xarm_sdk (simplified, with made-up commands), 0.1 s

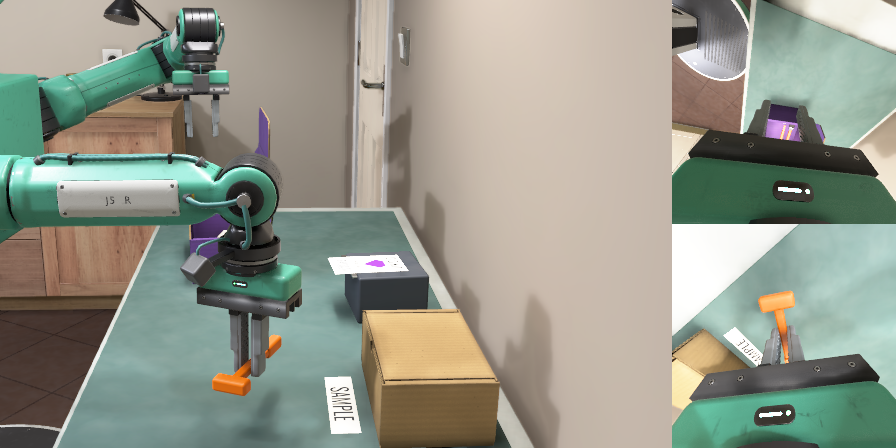R 695 -549 84, -1 0 -100, -97 26 1, 11. L 459 212 215, 4 -13 -99, 96 27 1, 40. Base. Camera 860 -1405 518, -7 95 -29, 100 8 2
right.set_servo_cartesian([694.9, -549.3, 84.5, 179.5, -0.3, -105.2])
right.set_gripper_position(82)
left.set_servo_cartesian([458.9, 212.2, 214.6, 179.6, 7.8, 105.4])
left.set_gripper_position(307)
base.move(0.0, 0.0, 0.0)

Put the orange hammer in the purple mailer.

right.set_servo_cartesian([692.1, -538.7, 102.9, 179.6, -0.3, -105.1])
right.set_gripper_position(2)
left.set_servo_cartesian([459.0, 212.1, 214.5, 179.6, 7.8, 105.4])
base.move(0.1, -0.1, 0.0)
